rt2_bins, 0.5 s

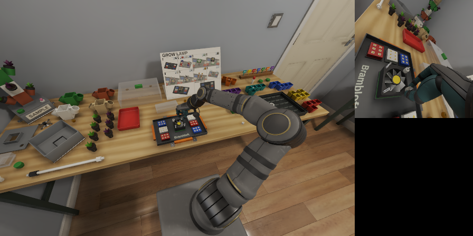R 493 -18 56, 0 0 -100, 65 76 1, 3, tips 13 27 104, 14 47 105, 6 38 53. Base. Camera 15 137 604, 65 -18 -74, -26 -96 0

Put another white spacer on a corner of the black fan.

0 129 127 139 128 128 128 231 128 119 130 127 135 129 128 128 128 128 128 128
